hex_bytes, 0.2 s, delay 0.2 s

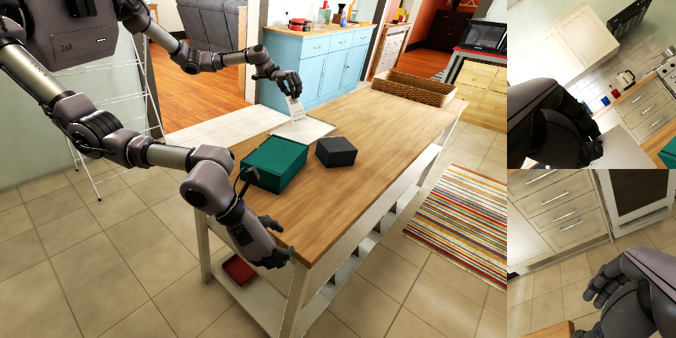R 88 472 393, 62 62 48, 32 36 -88, 34, tips 15 22 124, 23 72 125, 5 72 125, -13 72 122, -33 73 109. L 174 384 1041, 41 71 -58, -42 71 57, 0, tips 15 -44 123, 21 -55 125, 5 -56 125, -11 -51 121, -29 -53 109. Base. Camera 592, 3 58 81, 100 -5 0

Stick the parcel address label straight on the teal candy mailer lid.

800800800800800800A5B800800800800800800800800800800800800800800800800800800800800800FFF80080080080080080080080080080080080080080080082565788B
